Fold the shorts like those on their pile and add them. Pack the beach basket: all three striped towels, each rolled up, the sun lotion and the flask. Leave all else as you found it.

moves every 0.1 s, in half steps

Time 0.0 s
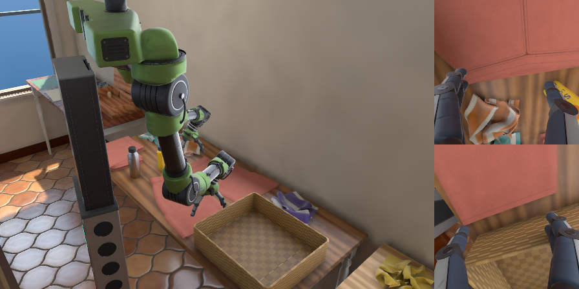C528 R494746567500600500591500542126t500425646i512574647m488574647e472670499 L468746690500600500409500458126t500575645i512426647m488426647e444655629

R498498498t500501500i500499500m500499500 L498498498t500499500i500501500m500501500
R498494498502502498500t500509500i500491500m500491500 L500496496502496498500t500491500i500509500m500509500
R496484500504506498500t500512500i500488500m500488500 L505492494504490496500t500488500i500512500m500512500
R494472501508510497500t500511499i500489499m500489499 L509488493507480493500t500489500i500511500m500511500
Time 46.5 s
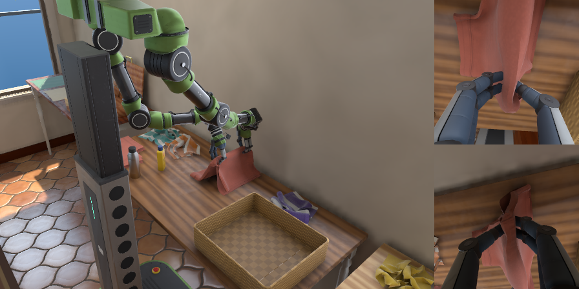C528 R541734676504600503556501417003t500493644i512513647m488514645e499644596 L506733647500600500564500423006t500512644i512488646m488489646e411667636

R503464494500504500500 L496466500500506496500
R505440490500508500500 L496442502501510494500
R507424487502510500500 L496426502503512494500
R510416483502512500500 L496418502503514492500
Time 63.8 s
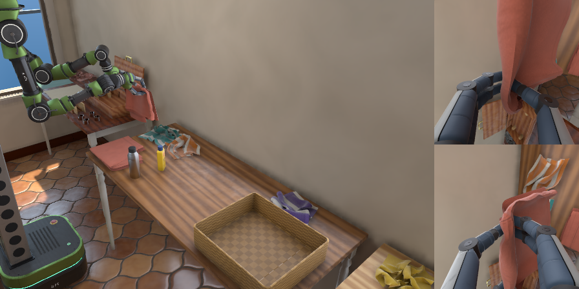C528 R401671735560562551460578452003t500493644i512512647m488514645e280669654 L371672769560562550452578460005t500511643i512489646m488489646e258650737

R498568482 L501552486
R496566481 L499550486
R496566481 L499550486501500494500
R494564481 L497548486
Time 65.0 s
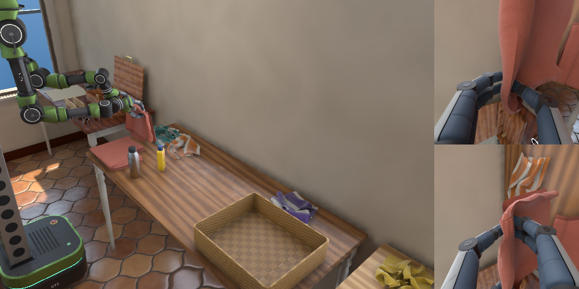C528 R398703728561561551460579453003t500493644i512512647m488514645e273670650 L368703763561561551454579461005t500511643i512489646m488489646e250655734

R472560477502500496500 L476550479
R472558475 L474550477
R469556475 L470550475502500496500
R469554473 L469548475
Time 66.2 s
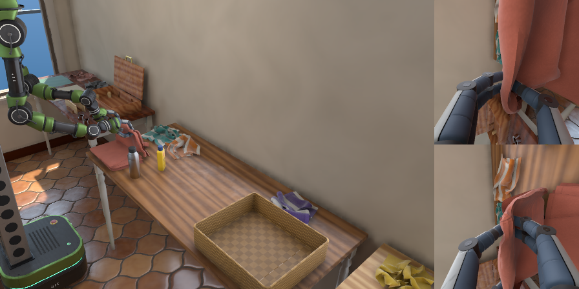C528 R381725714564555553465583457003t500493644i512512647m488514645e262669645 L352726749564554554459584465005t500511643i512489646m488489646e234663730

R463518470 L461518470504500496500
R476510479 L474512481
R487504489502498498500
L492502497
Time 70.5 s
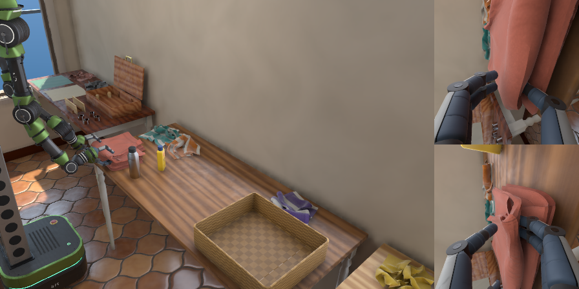C528 R355754692570540558476591466029t500476645i512522646m488522647e269670649 L326754728570541559469591474030t500524646i512477647m488477647e221667724

hold
Rt500501500m500499500 Lt500499500
hold
Li500501500
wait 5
R496498496 L494502497
hold
hold
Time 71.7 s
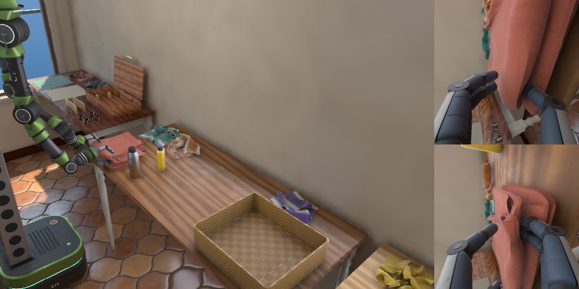C528 R355754692570540559476591466029t500476645i512522646m488522647e269670649 L326754728570541559469591474030t500524646i512477647m488477647e221667724

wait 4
R493498487 L491500493t500501499
R486498482 L483500488
R475498473 L472500479
R466498464 L465500472
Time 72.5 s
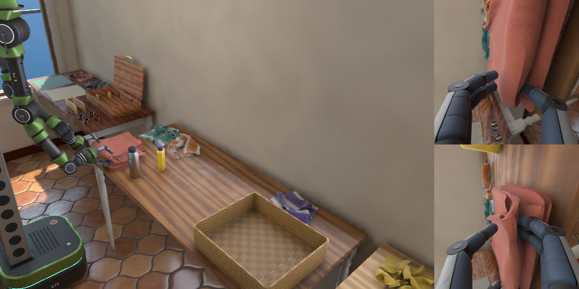C528 R353754691570540559476591466029t500476645i512522646m488522647e268670649 L324755726570541559469591474030t500524645i512477647m488477647e220667724

R460496460 L459500468t500500501
R458496457498500500500 L455500465
R458496457496500502500 L457496465498500502500
R460492456496502504500 L459494466495500506500
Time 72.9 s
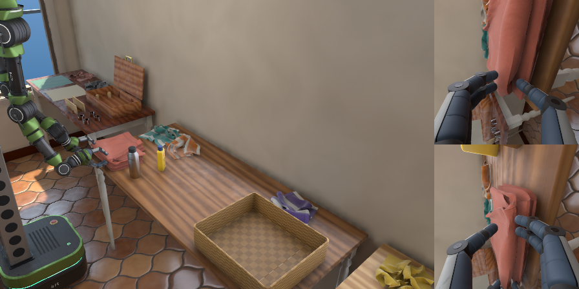C528 R347754686570541558476591465029t500476645i512522646m488522647e262669651 L318754721570541559469591473030t500525646i512477647m488477647e216668724

R460488456495502506500 L459490468495500508500
R460484456495502506500 L461488468495500508500
R464486460493500505500 L465488472495500506500
R472488465 L470490477496500504500
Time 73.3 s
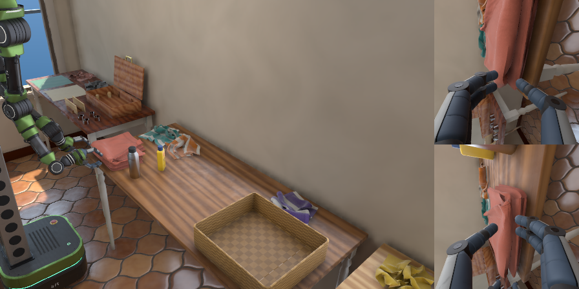C528 R341752681569545557472589463029t500476645i512522646m488522647e254668657 L312752716568545557465589471030t500524646i512477647m488477647e211669726

R481492472 L482492484
hold
R494498483500500500500
hold
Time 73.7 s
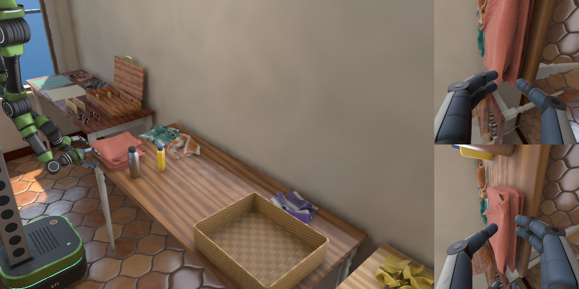C528 R339751679568547556471588462029t500476645i512522646m488522647e252667660 L310751715568547557465588470030t500524646i512477647m488477647e210669727

hold
L496502498
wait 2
L496504496
hold
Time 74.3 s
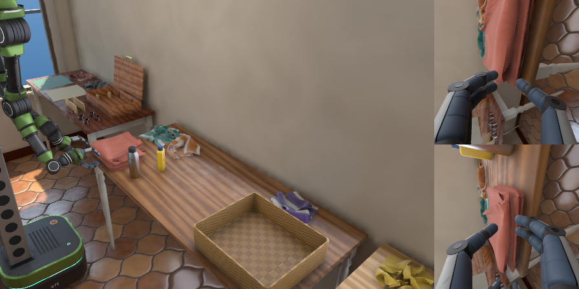C528 R339751679568547557471588462029t500476645i512522646m488522647e252667660 L310751715568547557465588470030t500524646i512477647m488477647e210669727

hold
hold
hold
R491492489494498497500t500491500i500509500m500509500 L492494503494496499500t500508500i500492500m500492500
R486482495488494497500t500483500i500517500m500517500 L485484510488492497500t500516500i500483500m500484500
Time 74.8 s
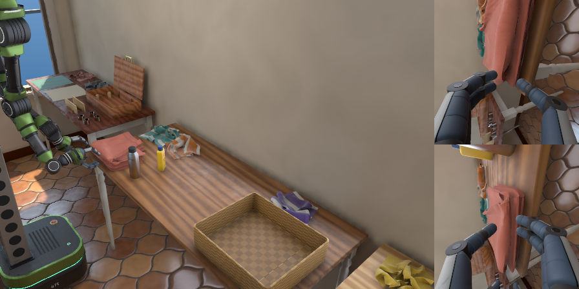C528 R339750680568547556471587461037t500472645i512526647m488526647e252667660 L309751715567547557465588468038t500529646i512474647m488473647e210669727

R479468504481488494500t500476500i500524500m500524500 L475470524479486494500t500523500i500476500m500477500
R472458513475484493500t500477500i500523500m500524500 L468458533471480491500t500523500i500476500m500477500
R468450519469482491500i500516500 L464452540465478488500t500515499
R468450521469482491500 L461448542463476486500i500492499
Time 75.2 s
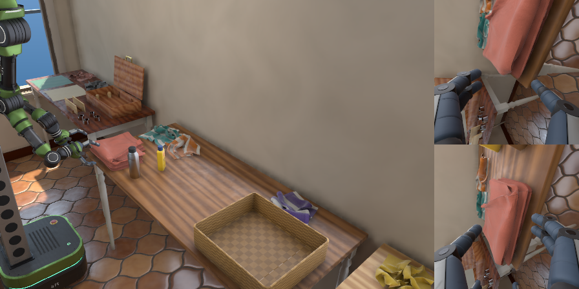C528 R335744684564554555478581446087t500447646i512551647m488551647e242664663 L305745721564554555473583451087t500553646i512448647m488449647e200670733

R475462511477486492500m500503499 L461450544463476486500
R498502484500500500500 L496500500500500500500
hold
R509520469
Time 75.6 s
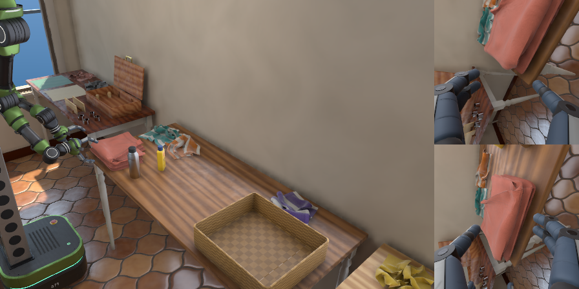C528 R334743685564555554479580443090t500446645i512553647m488553647e237662663 L304743723564555554476581446090t500554645i512447646m488447647e195670736

hold
hold
R496498481 L494500495
R507490477498498496500 L492492503494496497500
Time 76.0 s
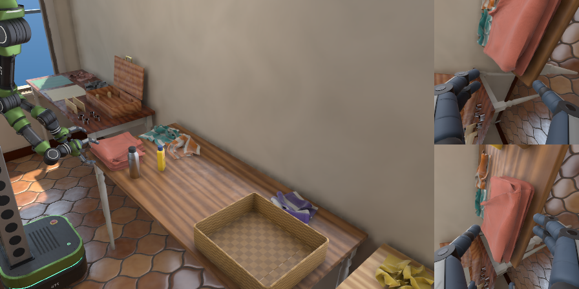C528 R335743685564555554479580444090t500446645i512553647m488553646e238663663 L304743722564554555475582448090t500554645i512447646m488447647e196670735

R523482468494496495500 L489484509488492495500
R550470461493494493500 L486474521481486492500
R568460461491492493500 L483466530475482491500
R573452474489492493500 L482460540471480489500
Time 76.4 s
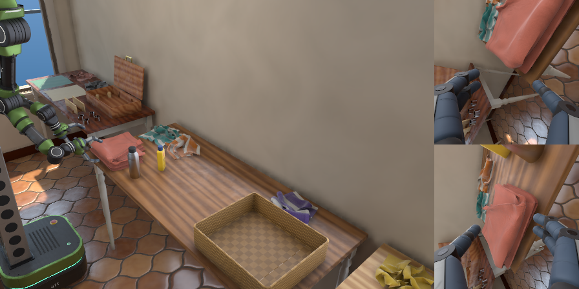C528 R343738681564555554483578440090t500446645i512553647m488553646e241664663 L302739726562558553483576437090t500554645i512447646m488447647e191669737

R571446493487490493500 L479456546469478489500
R566442519483488494500 L476454552469478489500
R566436545478486496500 L478454558471478491500
R569432568474484499500 L479454564473478491500
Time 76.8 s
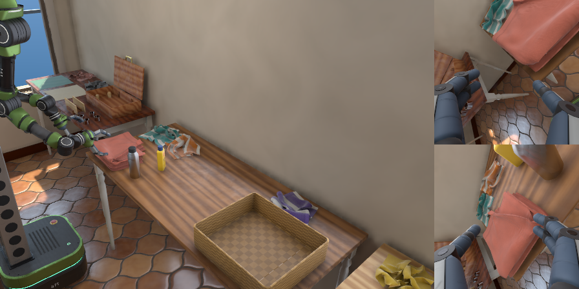C528 R355729685561559553490572431090t500446645i512553647m488553646e241665657 L299731736559564550495564423090t500554645i512447646m488447647e181668739

R574428582472482499500 L482456571473476491500
R573430588472482499500 L482458575475476491500
R565432585472482499500 L480460574475476491500
R544440575472480499500 L478462572475476493500
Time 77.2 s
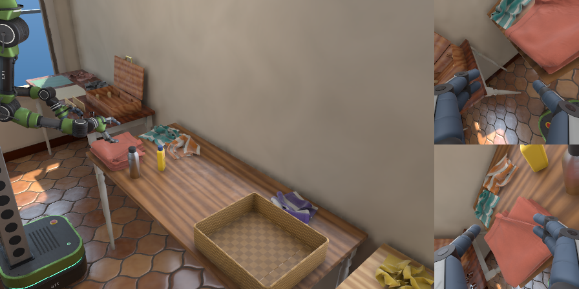C528 R367718700556568548497560420090t500446645i512553647m488553646e246666647 L297724748555569547509551415090t500554645i512447646m488447647e174666734

R521446565472478499500 L475464568474476495500
R500452558472476499500 L471466565476476495500
R484458559472474499500 L469468563476476497500
R471462563472472499500 L467470561478476498500
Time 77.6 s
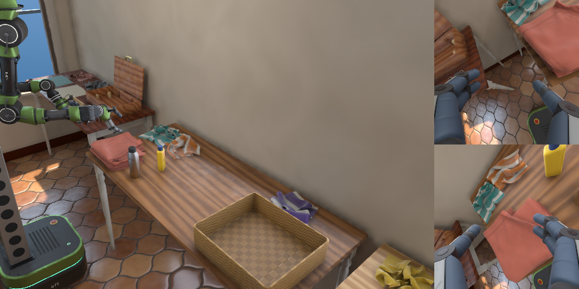C528 R367709711550575544509546412090t500446645i512553647m488553646e251667644 L292718760551574543521538410090t500554645i512447646m488447647e170665727

R460466570472470499500 L468470559476476499500
R452470573472470499500 L468472557476476499500
R446476577470470499500 L466474557476476499500
R442484576472470497500 L464476555478476500500
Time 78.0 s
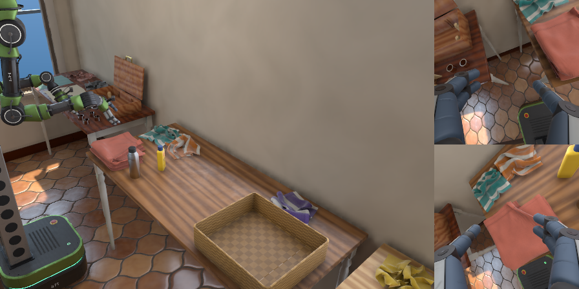C528 R361705721545580539522533408090t500446645i512553647m488553646e256668642 L288713768546579540532527409090t500554645i512447646m488447647e172665720

R436492574472468497500 L462476552478476500500
R430496569476468497500 L462476550478474500500
R423500564476466497500 L463478548478472502500
R413502559478466498500 L461480546478472502500
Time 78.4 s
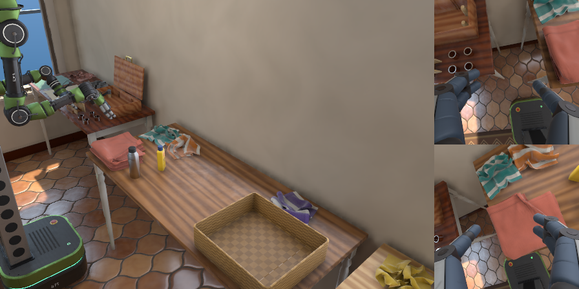C528 R349703735539586534541517410090t500446645i512553647m488553646e261669641 L282709778540585535546514412090t500554645i512447646m488447647e177665716

R404502556478464498500 L461480546480472502500
R394502551478464500500 L461480546480472502500
R390504549478466500500 L461480544480472502500
R401504540480470498500 L466484537482476502500
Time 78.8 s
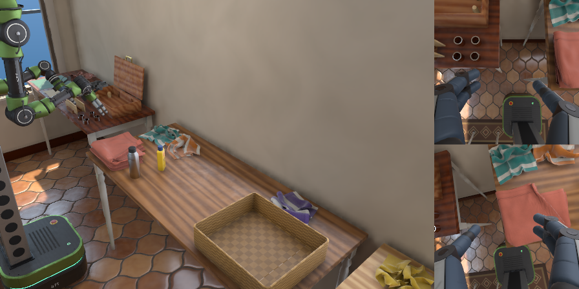C528 R335703742534589530556506417090t500446645i512553647m488553646e264669641 L277705785535588531558505419090t500554645i512447646m488447647e182666714

R418504532484476498500 L473488527486482503500
R448502519 L482496516492488501500
L489500507
R488504501
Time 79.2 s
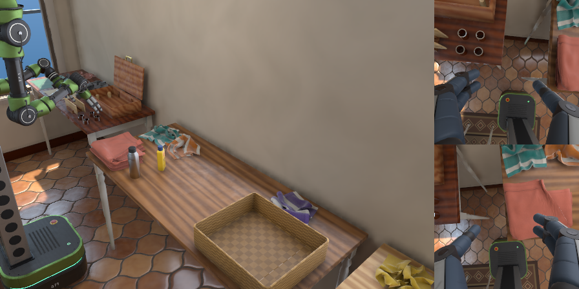C528 R324703747532591527564500424090t500446645i512553647m488553646e266669641 L273703789532591528565500424090t500554645i512447646m488447647e185667715

L496504498500500500500
hold
L496504498
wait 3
R494506497 L494506497
hold
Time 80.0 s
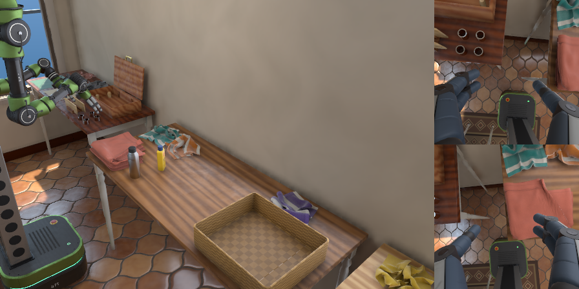C528 R324703747532591527565500424090t500446645i512553647m488553646e266669641 L273703789532591528565500424090t500554645i512447646m488447647e185667715

hold
hold
hold
B501495500
B503487500
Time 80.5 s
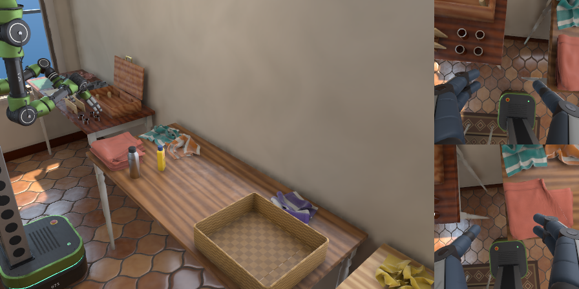C528 R324704746532591527564500424090t500446645i512553647m488553646e267669641 L274704788532591527565500424090t500554645i512447646m488447647e186667714

B505476500
B507466500
B509457500
B511449500
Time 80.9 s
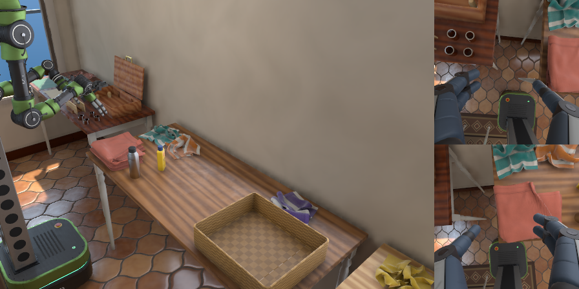C528 R336703736532590528564500424090t500446645i512553647m488553646e278669634 L285703779532590528565500424090t500554645i512447646m488447647e197667708

B511443500
B511438500
B512435499
B516433499
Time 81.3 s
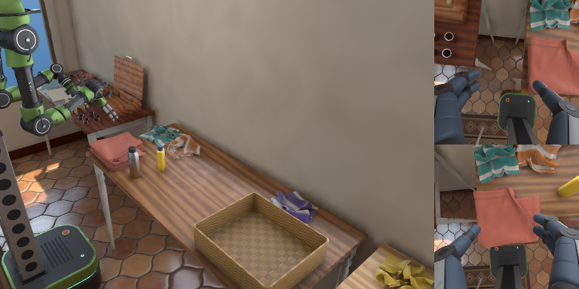C528 R353703721532590528564500423090t500446645i512553647m488553646e300670622 L302704763532590528565500424090t500554645i512447646m488447647e219668696

B518432499
B519432500
B518434499
B517438499
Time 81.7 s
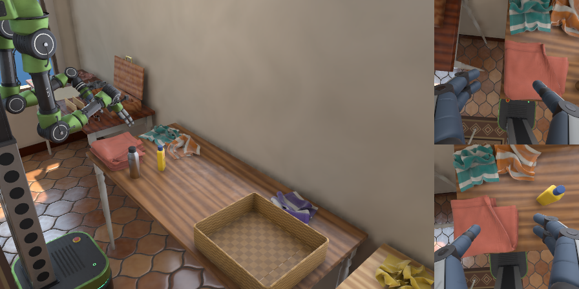C528 R381704703532591527564501423090t500446645i512553647m488553646e324670606 L330704746532591527564501423090t500554645i512447646m488447647e244668680

B514444499
L492498499 B512451500
B509459500
B507468500
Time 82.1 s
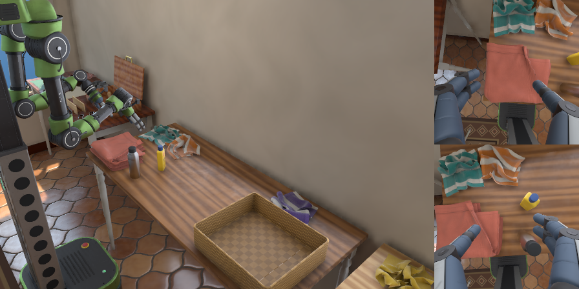C528 R397704691532591528564501423090t500446645i512553647m488553646e341670593 L346704733532591528564501423090t500554645i512447646m488447647e261668667

B505477500
B503487500
R496498502 B504495500
B510499500
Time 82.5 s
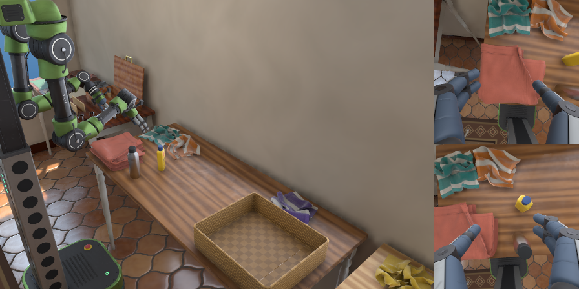C528 R401704688532591528564501423090t500446645i512553647m488553646e346670589 L350704730532591528564501423090t500554645i512447646m488447647e266668663

B521498500
B533497500
B544495500
B552495500
